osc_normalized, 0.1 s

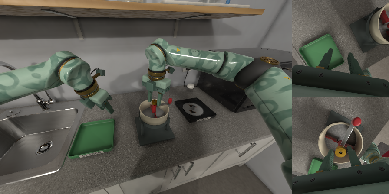R 491 -152 199, 0 1 -100, -80 -60 -1, 39. L 500 64 191, 23 -21 -95, -67 -74 0, 43. Base. Head -15 35. Camera 152 -22 480, 79 -20 -58, -25 -97 0

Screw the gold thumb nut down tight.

[0.000, 0.000, 0.000, 0.000, 0.002, 0.331, 0.30, 0.000, 0.000, 0.000, 0.000, 0.000, 0.000, 0.21, 0.000, 0.000, 0.000, 0.000, 0.000]
